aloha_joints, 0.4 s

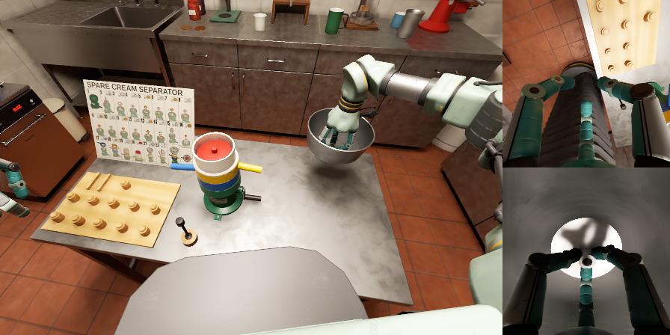R joints 91 44 -100 78 -117 96 28, 574 -327 921, 0 0 -100, -91 41 0, 16, tips 0 -15 145, 15 8 146, -14 8 145. L joints 134 81 -120 122 -119 121 -3, 345 418 1063, 0 0 -100, 100 -3 0, 37, tips 0 26 146, 23 -13 147, -23 -13 146. Torso joints 381. Base. Head -6 50. Camera 103 -8 1411, 64 -7 -77, -10 -99 0
[2.346, 1.407, -2.095, 2.125, -2.073, 2.119, -0.056, 0.26, 0.000, 0.026, 0.146, 0.023, -0.013, 0.147, -0.023, -0.013, 0.146, 1.580, 0.776, -1.743, 1.354, -2.043, 1.683, 0.482, 0.12, 0.000, -0.015, 0.145, 0.015, 0.008, 0.146, -0.014, 0.008, 0.145, 0.381, 0.000, 0.000, 0.000, -0.103, 0.874]

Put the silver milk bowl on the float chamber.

[2.347, 1.408, -2.095, 2.126, -2.074, 2.119, -0.056, 0.26, 0.000, 0.026, 0.146, 0.023, -0.014, 0.147, -0.023, -0.013, 0.146, 1.695, 0.688, -1.721, 1.485, -2.040, 1.818, 0.633, 0.10, 0.000, 0.009, 0.129, -0.016, -0.011, 0.120, 0.016, -0.008, 0.122, 0.381, 0.000, 0.000, 0.000, -0.103, 0.874]
